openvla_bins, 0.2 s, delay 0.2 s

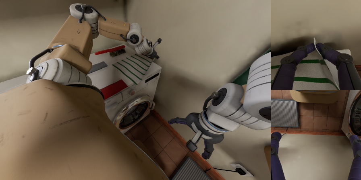R 194 180 346, 0 65 76, -61 -60 51, 126, tips 0 -74 146, 0 74 147. L 150 -262 667, 48 -16 86, 61 76 -20, 0, tips 0 7 147, 0 -7 148. Camera 427, 0 -65 -76

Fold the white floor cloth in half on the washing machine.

128 128 128 128 128 128 255 128 128 128 128 128 128 107 143 126 110 135 116 0 128 128 128 128 128 128
